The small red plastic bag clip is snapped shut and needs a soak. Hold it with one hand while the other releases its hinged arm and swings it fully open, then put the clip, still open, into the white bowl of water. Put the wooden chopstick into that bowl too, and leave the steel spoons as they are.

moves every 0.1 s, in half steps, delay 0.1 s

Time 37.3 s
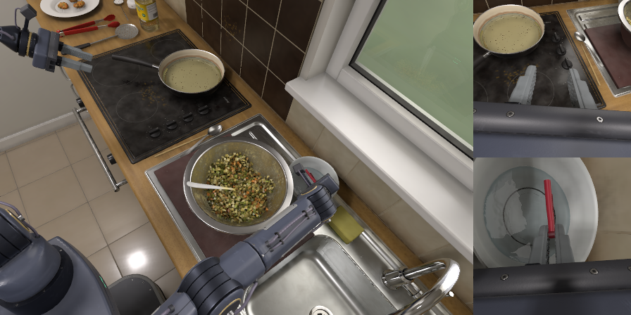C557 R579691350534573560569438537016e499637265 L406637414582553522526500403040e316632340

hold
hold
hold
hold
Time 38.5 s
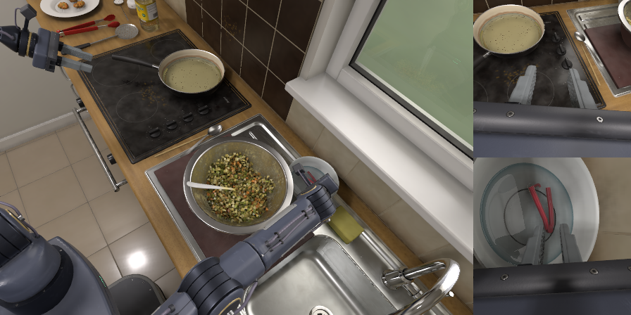C557 R579691350534573560569438537019e499637265 L406637414582553522526500403040e316632340

R503484488
R504468478
R503448471504502501500
R497434469506502502509
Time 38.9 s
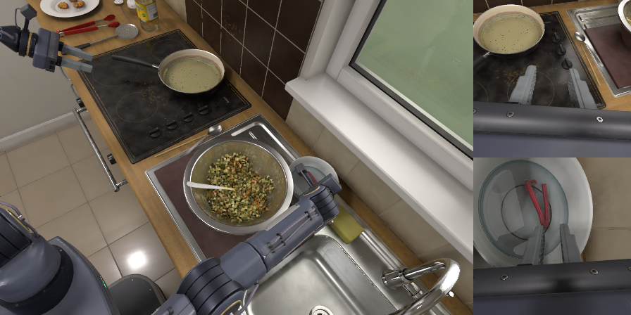C557 R580686346534572560569438536019e499631263 L406637414582553522526500403040e316632340

R484428474510502502500
R472426483513502501500
R457426494518502503500
R447424503521504502500
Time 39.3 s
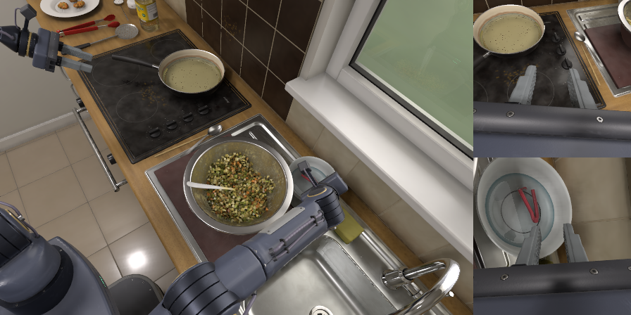C557 R576673343534568565570436530028e496618259 L406637414582553522526500403040e316632340

R431428511525506503500
R422438518524508505500
R413442524525508508500
R411442525525510508500
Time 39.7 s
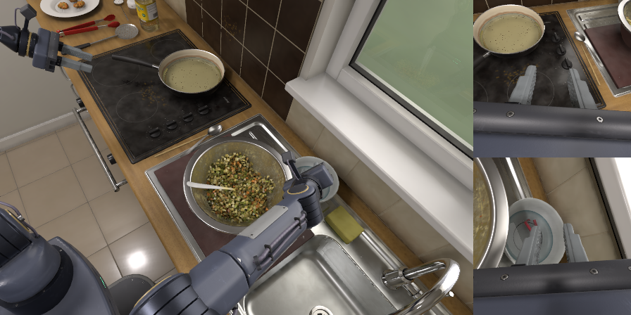C557 R559657348536555575574434513028e486598250 L406637414582553522526500403040e316632340

R411448525523510507500
R406452525523510507500
R409458524520512508500
R404460524520512508500
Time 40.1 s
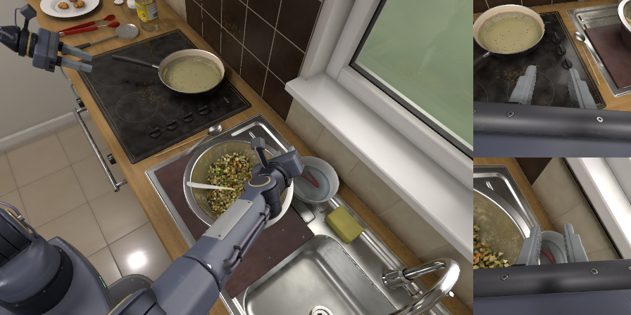C557 R540647353540544580578437496028e479590245 L406637414582553522526500403040e316632341

R403466526518514509500
R404472524518514509500
R400476525517514511500e471486503
R401480523517516511500e468490509
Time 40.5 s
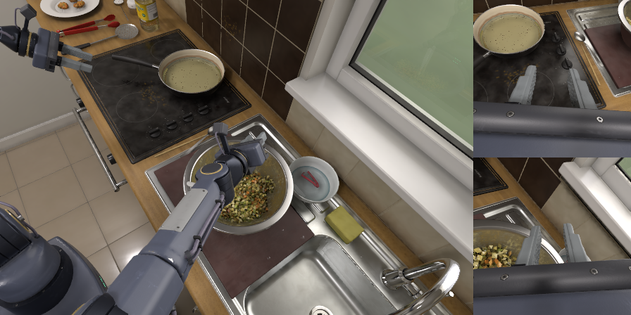C557 R520641359545537581581444480028e472586244 L406637414582553522526500403040e316632341

R400484525515516512500
R400492525512516513500 L499498497
R395496525512518513500
R395502525511518515500
